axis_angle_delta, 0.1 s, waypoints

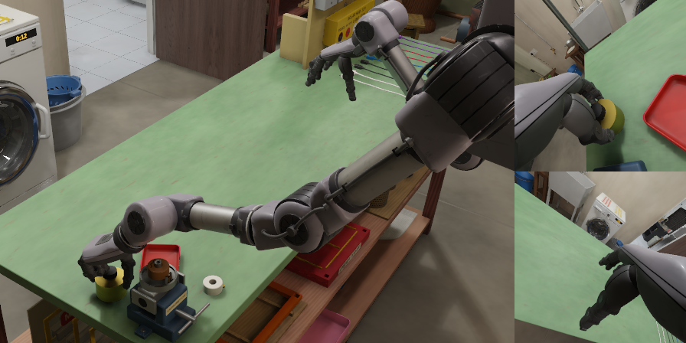R 530 -276 287, 0 0 -100, 100 0 0, 96, tips 15 -12 123, 26 105 124, 5 106 125, -16 106 122, -40 102 103. L 624 341 41, -1 0 -100, -95 -30 0, 54, tips 15 -11 125, 24 -81 125, 5 -80 125, -12 -43 55, -28 -40 51. Base. Camera -201 990 987, 50 -67 -55, -78 -62 6

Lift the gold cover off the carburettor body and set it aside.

right position: 0.0 0.0 0.0
left position: 0.0 -0.1 -0.8; rotation: 0.27 -0.74 0.62 0.2; gripper: 3.9; thumb: 0.2 -2.6 -0.4; index: -0.1 1.3 -0.2; middle: 0.0 1.4 -0.3; ring: 0.0 0.0 0.0; little: 0.0 0.0 0.0
base: 0.0 0.0 0.0
